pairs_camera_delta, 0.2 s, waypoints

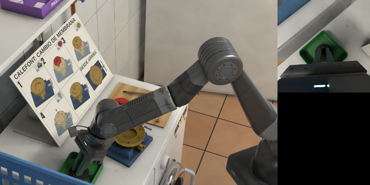R -194 246 1423, -46 81 36, -51 -57 64, 16. Camera 1152, 1 -75 -66

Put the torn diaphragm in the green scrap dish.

position x=+0 y=+0 z=+0 rotation rx=+0.2 ry=+0.3 rz=+0.2 grip=+17
